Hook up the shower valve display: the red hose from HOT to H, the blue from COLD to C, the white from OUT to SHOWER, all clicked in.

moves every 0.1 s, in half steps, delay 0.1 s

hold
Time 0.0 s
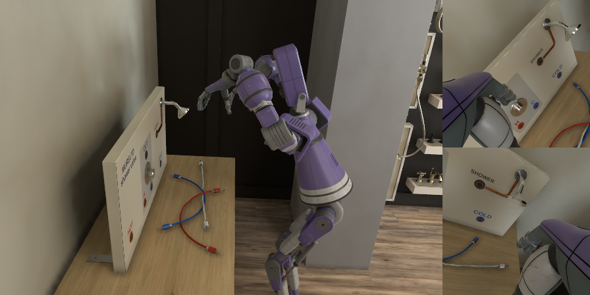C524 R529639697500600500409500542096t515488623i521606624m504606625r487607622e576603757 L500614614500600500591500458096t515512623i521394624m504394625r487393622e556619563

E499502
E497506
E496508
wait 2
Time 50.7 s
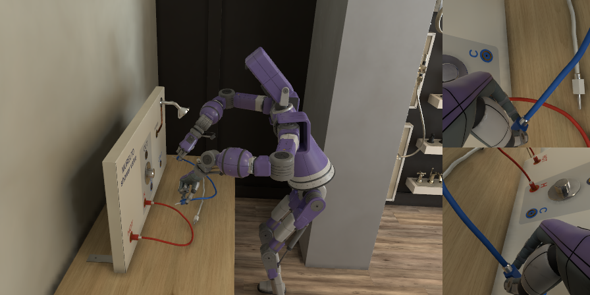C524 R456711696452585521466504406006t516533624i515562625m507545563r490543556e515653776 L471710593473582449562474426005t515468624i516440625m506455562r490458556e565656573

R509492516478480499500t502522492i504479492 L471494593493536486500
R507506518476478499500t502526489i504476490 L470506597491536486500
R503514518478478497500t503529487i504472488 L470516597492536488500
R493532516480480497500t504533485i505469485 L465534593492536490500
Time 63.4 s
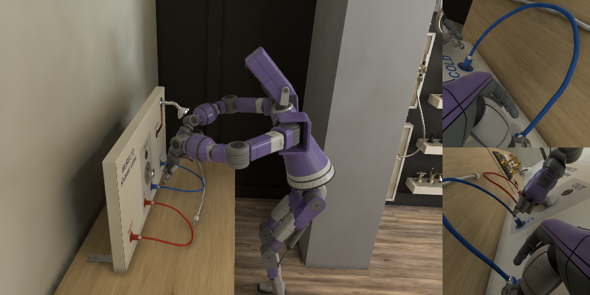C524 R447713705456588483489476403020t515522625i515572625m506544571r490540565e521663786 L445714641455581463502459409020t515478624i515428625m507456573r490460566e525658598

R529492533511532486500m500500502 L533492477508464504500
R527496535512534488500i500499500 L531496473508464506500
R525500535512534490500 L531496473506464506500
R525502535514534489500 L531500473506462506500
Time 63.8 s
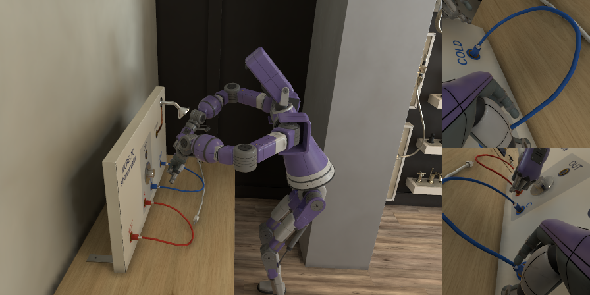C524 R453711713463593499467485407020t515522625i515572625m506543574r490540566e523647790 L452712637462582457525465410020t515478624i515429625m506457574r490460566e532657591

R523504537514536491500 L529500471504462506500e529494477
R523506535514534493500 L529502471504464508500e531494477
R523506535514534495500 L529502471502464508500
R523510535516534497500 L529504471502462508500
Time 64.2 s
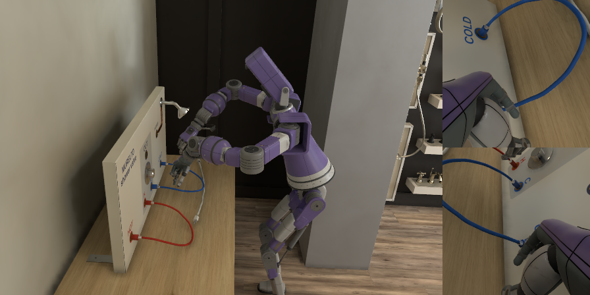C524 R458712721470594516445496417020t515522625i515571625m506543574r490540566e525644793 L459711630470582451549470419020t515478624i515429625m506457574r490460566e538656586

R523512535516534497500e500496500 L529504471502462508500
R523514535516534499500e496492492 L529504471500464510500
R523514535518534501500e494496490 L529504471498464510500
R523516533518532501500e492504490 L529504471498464512500
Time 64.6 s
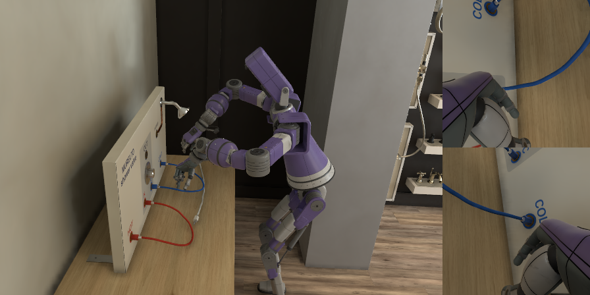C524 R464714729477592532426505432020t515522625i515571625m506543574r490540566e526644793 L465712624479581446571475434020t515478624i515429625m506457574r490460566e544657582

R523520533518530501500e490508488 L529506471498464512500
R523518533520532505500e485504481 L531506471496464512500
R523516533520532507500e485504479 L529504471496464512500
R523520533520530507500e483508477 L529508471494464512500
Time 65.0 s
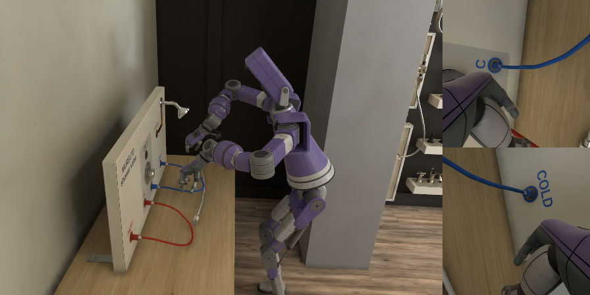C524 R468717736483587546415510449020t515522625i515571625m506543574r490540566e524645791 L470713619485579441585480452020t515478624i515429625m506457574r490460566e548658580

R521522533520528507500 L529506473494466512500
R521522533520528507500 L529506473494468512500
R523518535516522507500 L529504469494476510500
R523520533510512506500 L529508471496486506500
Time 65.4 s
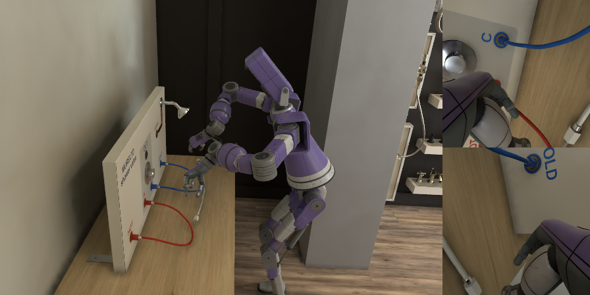C524 R473721743490579561405511470020t515522625i515571625m506543574r490540566e521647786 L477714613494576436596487475020t515478624i515429625m506457574r490460566e549660579

R515512521504504502500 L519504481
R506506510502502500500
hold
hold
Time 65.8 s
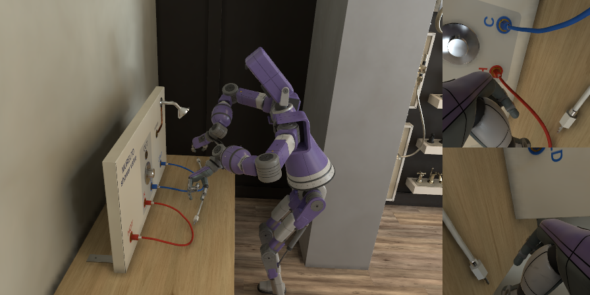C524 R477724749493575566403509479020t515522625i515571625m506543574r490540566e521649787 L482715608496575434598491484020t515478624i515429625m506457574r490460566e553660578

hold
hold
R500516498 L502528500
R500536498 L502556500
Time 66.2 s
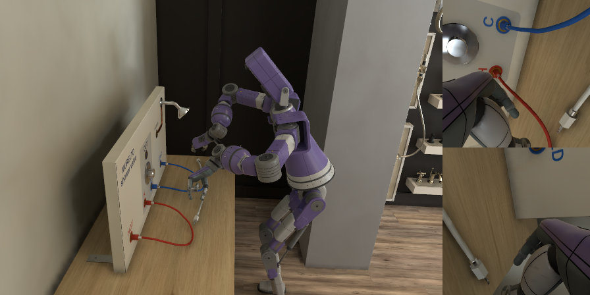C524 R477724749493574566403510479020t515522625i515571625m506543574r490540566e521649787 L482715608496575434598491484020t515478624i515429625m506457574r490460566e553660578

R500552498e492526488 L500578500
R498554500498498500500e494526488 L500580500
R500552500 L502578500
R500544500t500504499i500498500 L502568500t500498500i500503500
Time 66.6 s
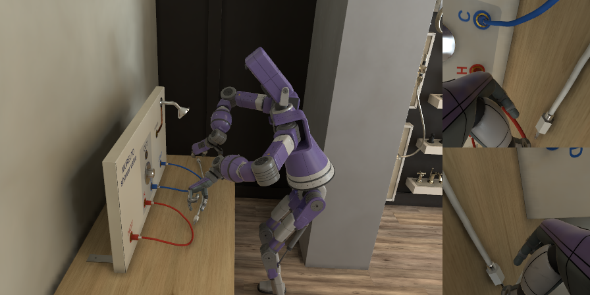C524 R477734749493575566403510478020t515522625i515571625m506543574r490540566e519654785 L482731608497575434598490484020t515478624i515429625m506457574r490460566e551665579

R500536500t500506499i500496500 L500554500502500500500t500496500i500505500e488514508
R500528500t500506500 L500540500t500496500
R500514500i500496500 L500520500t500496500i500505500
Rt500503500i500496500 Lt500496500i500505500
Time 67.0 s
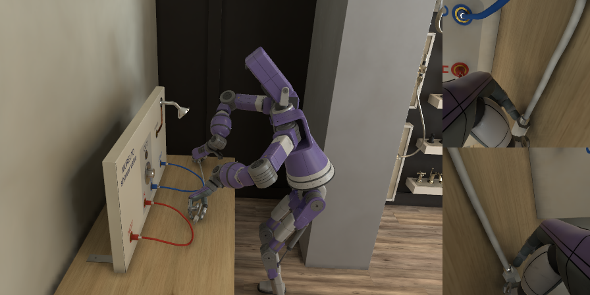C524 R477741749493575566403510478013t515528624i515568625m506543574r490540566e519659784 L482741608497575434598490484014t515474624i515433625m506457574r490460566e549668581

Rt500499500i500496500 L500504498i500505500
Ri500495500 Lt500496500i501506500
R500502500i500495500 L502504498t500496500i501507500
Ri501495500 Lt500501500i501507499
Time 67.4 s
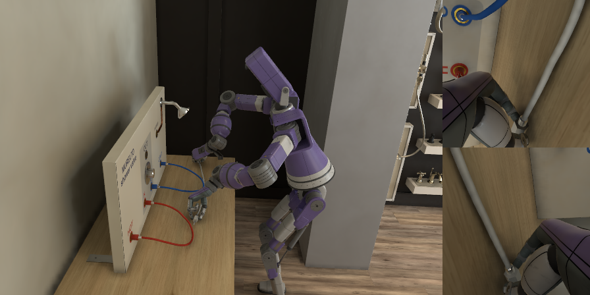C524 R477741749492575566403509478012t515528624i515565625m506543574r490540566e519659784 L482741608496575434598491484010t515471624i515436626m506457574r490460566e548668581

Ri501494500 Lt501488497i503516495m500500499r500500499
Ri501494500 Lt503473490i506528487m500500497r500500497
R502498500i501493500 L504498498t505461482i508536480
R502492500i501492499 L502492498i507533481m500500497r500500497
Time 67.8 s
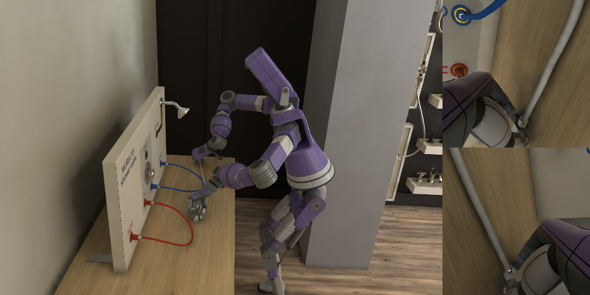C524 R476741749492575566403509478011t515527624i515562626m506543574r490540566e519659783 L482741608496575434598491484006t515470624i516440625m506457573r490460565e548669581

R500484500t500501500i501494499 L500484500t505462481i507534482m500500497r500500497
R498482500t501515496i502487495m500500499r500500499 L500482500t503468486i505528487m500500497
R500488500t502528490i504477489m500500497r500500497 L500488500t502476491i504520492m500500497r500500497
Rt504538484i507468482 Lt501483494i503516494m500500497r500499497
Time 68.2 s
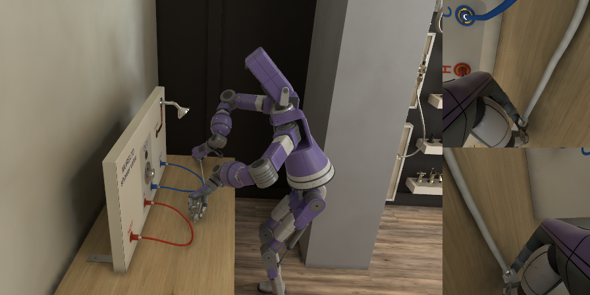C524 R477739749493575566403510478008t515527624i516556626m506544574r490540566e519658784 L482739608497575434598490484005t516468624i516440625m506456569r490460561e549668580

Rm500500497r500500497 L500498500i501517493m500500497
Rt505537484i506466481m500500497r500500497 Lm500500497r500499497
Ri507466480m500500497
Rt505538483m500500497r500500497 Li503517494m500500497r500499498
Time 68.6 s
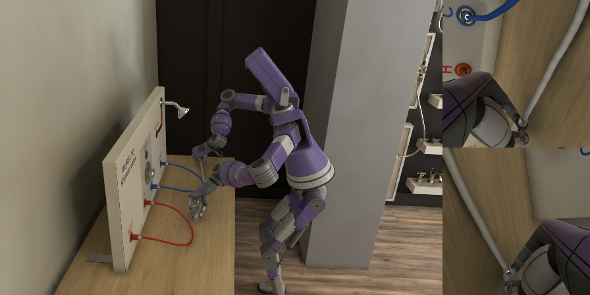C524 R477738749493575566403510478006t515529624i516556625m506544570r490541562e519658784 L482738608497575434598490484006t516469624i516440625m506456566r490458558e549667580

R504500502t505539482i508465479m500500497r500500497 L504500502
R524500507m500500497 L524500509
R546494510m500500497r500501497e511494518 L547494518500502500500m500499499r500499499
R544468500498490500500m500500497e513476522 L541468524500512500500
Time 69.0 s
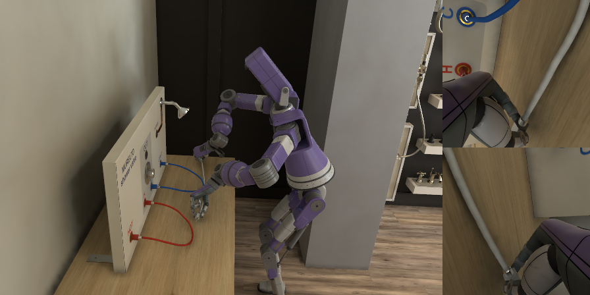C524 R478738749493575566403510478006t515529624i516556625m506544567r490541559e520658785 L484738608497575434598490484006t516469624i517440625m506456563r490458556e550667580

R525438485498480498500e515456525 L521438527502522498500
R503420466498474496500m500501498r500501499e511444514 L493418524502528498500t503479493i503521492
R484408453498472496500e506436502 L473408521504530500500t503480494i502519493
R476402443498470496500e506434500 L467406515504534498500t504477492i502523491
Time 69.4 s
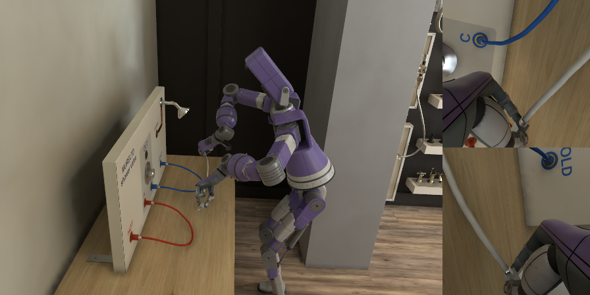C524 R484725746484576563407510464006t515529624i516556625m506545564r490542556e523650790 L488725614487576436594490469006t515469624i518440626m506455563r490457555e555663577

R478406443498468494500e508440498 L468408509504534498500t505473489i503526488
R478406443498468494500e508440490 L470406503504536500500t504469486i506529486
R480408439498468494500e506440488 L472408501504536498500t504466484i507532483
R480410435500468494500 L472410497502536498500t504463482i508535481
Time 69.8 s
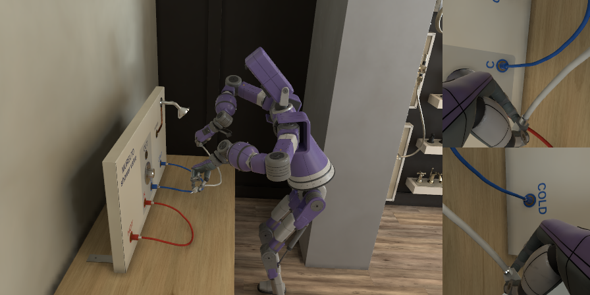C524 R478706734473578557418513444007t515529624i516556625m506545563r490542556e524637789 L481706616472578444584491446005t517468624i516440625m506455563r490457555e562657574

R479416431500466492500 L472414497502538498500
R477420429500466492500 L472418497504538498500
R479424427502466492500 L474424497504538498500
R479430425502466492500e495462460 L474432497504538496500
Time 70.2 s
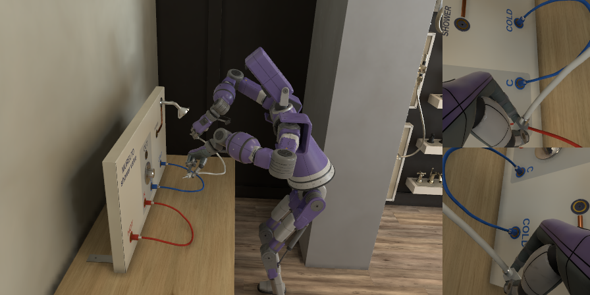C524 R474689719465579550434517427007t515529624i516556625m506545563r490542556e524627784 L474688616460579454566490426005t517468624i516440625m506455563r490457555e566653573

R479438425502466492500 L474440499502540496500
R477448427502466494500 L472448501502540496500
R475458427504466494500 L470456503502538498500
R469466429504466494500 L464466505502538498500
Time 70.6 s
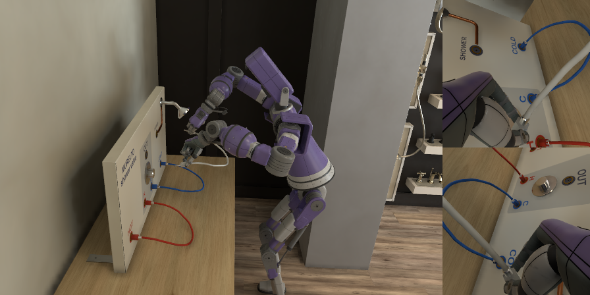C524 R469676703457580542455521413007t515529624i516556625m506545563r490542556e522621775 L468676616451581468543491410005t517468624i516440625m506455563r490457555e563651574

R461474431502464494500 L458474508502538496500e453484516
R452484436502464496500 L448482512502540496500
R444492440502466496500t507539482m500500499r500501500 L442488514500538498500
R438496446502468496500 L437498516500538496500
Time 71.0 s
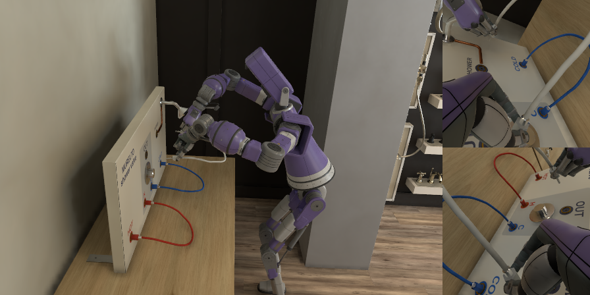C524 R460671688451581532479525405007t515529624i516556625m506545563r490542556e518623765 L459671619446583484516491402005t517468624i516440625m506455563r490457555e554648577

R436498454500470496500e478532441 L435500516500534496500
R437500472500480498500e484524449 L434500514500522498500
R442500492 L442502508
R464498501500498502500 L464500503
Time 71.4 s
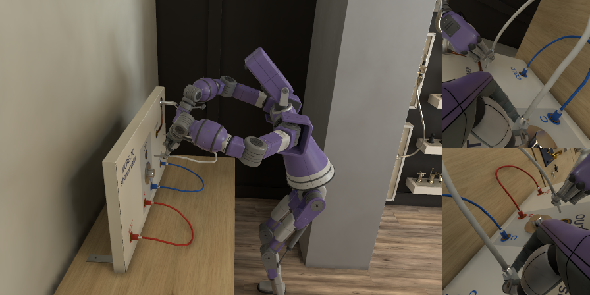C524 R449672680450583524496526403007t517529624i516556625m506545563r490543556e513629752 L447671622446584495497491400005t517468624i516440625m506455563r490457555e538647586

hold
R500498500 L500498498t502470487i506529486
Lt500478492i504522491m500499499r500499499
Lt499483494i503517494
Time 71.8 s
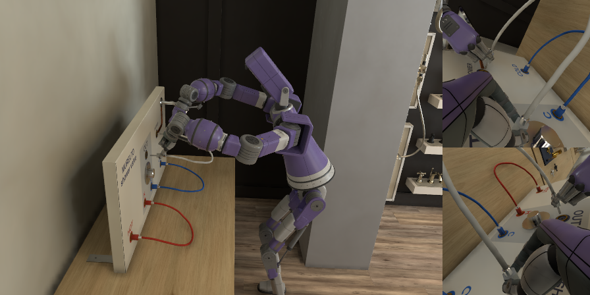C524 R444671680449582524496526403007t517529624i516556625m506545563r490543556e512631749 L443671623446584494497491400005t517468624i516440625m506455563r490457555e534647589

hold
Li503517494r500501501
hold
Rt504539481
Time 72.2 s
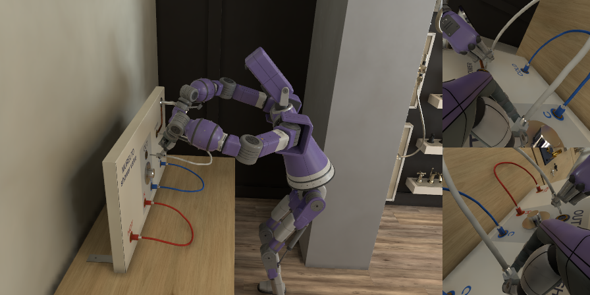C524 R444671680449582524496526403007t517529624i516556625m506545563r490543556e512631750 L443671622446584494497491400006t515468624i516440626m506454562r490456555e534647589

hold
hold
R494498500500494502500 L492500500500498496500
R488498502500488506500 L484498499500496492500
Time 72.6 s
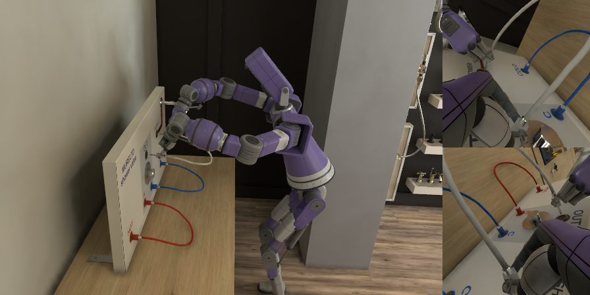C524 R444671680448582524497526403007t517529624i516556625m506545563r490543556e512631750 L443671622446584494497491400006t515468624i516440626m506454562r490457556e534647589

R482500503500490504500 L478498501500498492500
R480500503 L478498503
R480500499 L478500501
R482498499t503538481 L480500499t502482494m500500501
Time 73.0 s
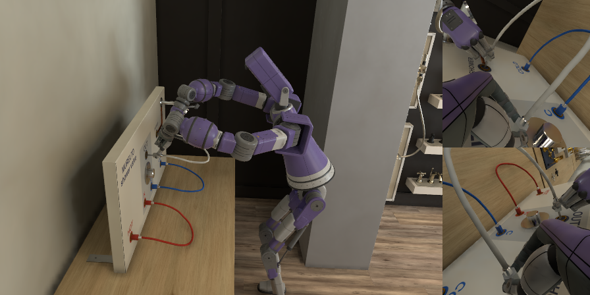C524 R441671681445581521501526403007t517529624i516556625m506545563r490543556e512632749 L439671623449586494498491400006t515468624i516440626m506454562r490457556e529646594

R484500501 L484500499
R486500505 L488498498
R488500504 L488498498
R484500503 L486500499t502479492i503521491
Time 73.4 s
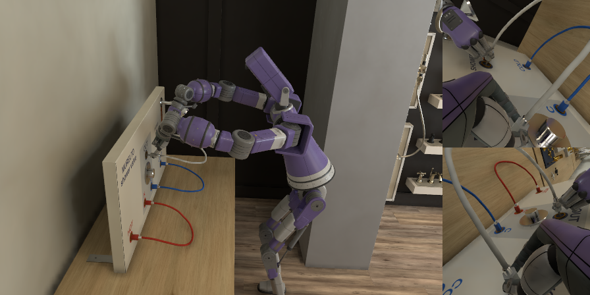C524 R438671681445581521502526403006t517529624i516557626m506545563r490543556e511633746 L436671622449586494497491400006t516468624i516440626m506455562r490457556e526645597

R480502503 L482502499t502475490i504525489
R478502505 L480502499t503471488i506528487
R478502505t501538482 L480502499t502468486i506530485
Lt503465483i506534482
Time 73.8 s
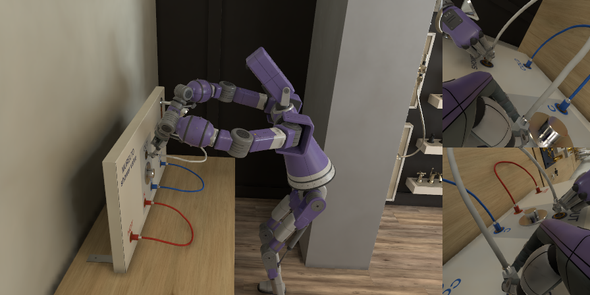C524 R437671681446581521502526403006t518530624i516557626m506545563r490543556e511634744 L434671622449586494497491400006t517468624i516440625m506454562r490457556e524645599

Lt503463482i507535481
R490500504500500502500
Lt503464482
hold
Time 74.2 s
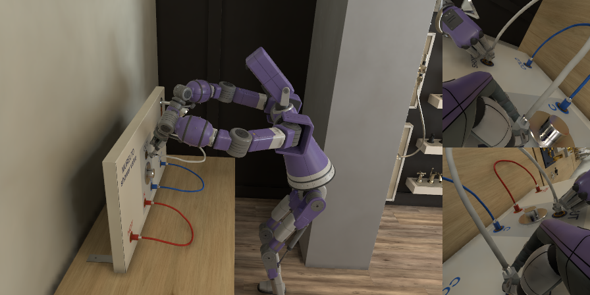C524 R436671681445581520502526403006t518530624i516557626m506545563r490543556e511634743 L434671622449586494497491400005t517468624i516440625m506454562r490457556e523645600

hold
hold
hold
hold
